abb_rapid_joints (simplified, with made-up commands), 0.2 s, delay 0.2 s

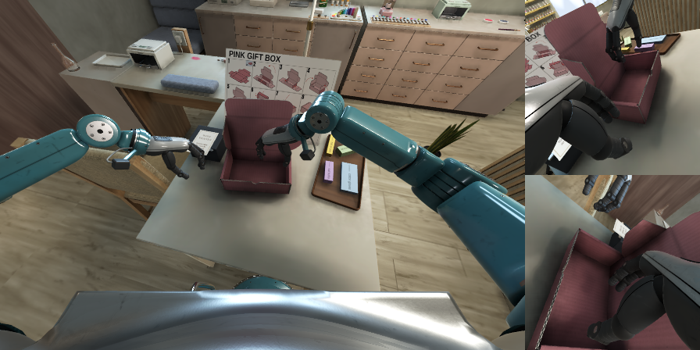R joints 65 28 -62 99 63 -67 -3, 504 -34 891, 0 -1 -100, 45 89 -1, 65, tips 15 7 124, 21 86 125, 4 87 126. L joints 58 64 -60 106 100 -51 -16, 458 209 894, -18 -26 -95, -65 75 -9, 36, tips 15 -21 124, 21 -72 126, 4 -73 125. Torso joints 279. Base. Head 0 56. Camera 151 1 1322, 56 0 -83, 0 -100 0
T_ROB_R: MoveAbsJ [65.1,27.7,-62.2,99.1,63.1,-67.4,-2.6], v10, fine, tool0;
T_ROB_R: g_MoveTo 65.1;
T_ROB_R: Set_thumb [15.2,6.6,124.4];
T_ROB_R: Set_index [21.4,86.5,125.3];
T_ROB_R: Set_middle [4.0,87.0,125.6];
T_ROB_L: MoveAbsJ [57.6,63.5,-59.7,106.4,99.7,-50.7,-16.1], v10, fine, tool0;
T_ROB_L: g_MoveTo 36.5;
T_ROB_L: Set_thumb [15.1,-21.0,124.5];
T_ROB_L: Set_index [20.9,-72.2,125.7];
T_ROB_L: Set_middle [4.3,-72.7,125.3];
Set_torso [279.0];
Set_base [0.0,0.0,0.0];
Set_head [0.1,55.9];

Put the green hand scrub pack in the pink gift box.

T_ROB_R: MoveAbsJ [59.9,45.3,-58.2,110.5,63.4,-64.4,3.6], v400, fine, tool0;
T_ROB_R: g_MoveTo 48.1;
T_ROB_R: Set_thumb [15.3,18.2,124.4];
T_ROB_R: Set_index [21.4,77.8,125.3];
T_ROB_R: Set_middle [4.0,80.4,125.6];
T_ROB_L: MoveAbsJ [57.5,63.5,-59.7,106.3,99.7,-50.7,-16.2], v10, fine, tool0;
T_ROB_L: g_MoveTo 36.7;
T_ROB_L: Set_thumb [15.2,-21.0,124.5];
T_ROB_L: Set_index [20.9,-72.4,125.7];
T_ROB_L: Set_middle [4.3,-72.8,125.2];
Set_head [0.0,55.9];
